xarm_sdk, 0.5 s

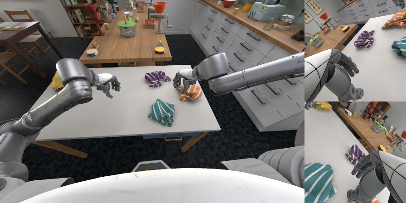R 521 -201 993, 1 0 -100, 91 42 1, 40, tips 14 23 134, 25 79 136, 7 79 135, -11 79 131. L 522 168 994, 0 0 -100, -90 43 0, 40, tips 14 -23 134, 25 -79 135, 7 -79 136, -11 -79 132. Base. Camera 128 -10 1413, 60 -5 -80, -9 -100 0
right.set_servo_cartesian([521.4, -200.7, 993.1, 179.6, -0.1, 114.6])
right.set_gripper_position(325)
right.move_thumb(14.0, 23.0, 134.3)
right.move_index(24.7, 78.9, 135.6)
right.move_middle(6.5, 78.7, 135.3)
right.move_ring(-10.9, 79.1, 131.4)
left.set_servo_cartesian([522.1, 168.4, 994.1, -179.8, 0.1, -115.2])
left.set_gripper_position(325)
left.move_thumb(14.0, -22.9, 134.3)
left.move_index(24.5, -78.7, 135.1)
left.move_middle(6.7, -78.8, 135.7)
left.move_ring(-10.9, -79.1, 131.6)
base.move(0.0, 0.0, 0.0)

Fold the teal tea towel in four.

right.set_servo_cartesian([522.3, -198.3, 993.1, 179.7, 0.1, 114.6])
right.set_gripper_position(328)
right.move_thumb(13.8, 22.7, 134.3)
right.move_index(24.8, 78.9, 135.6)
right.move_middle(6.5, 79.0, 136.0)
right.move_ring(-10.9, 79.0, 131.4)
left.set_servo_cartesian([522.9, 170.8, 993.2, -179.8, 0.0, -115.2])
left.move_thumb(13.6, -22.8, 134.5)
left.move_index(24.5, -78.6, 135.5)
left.move_ring(-11.0, -79.0, 131.6)
base.move(-4.8, -11.1, -0.3)
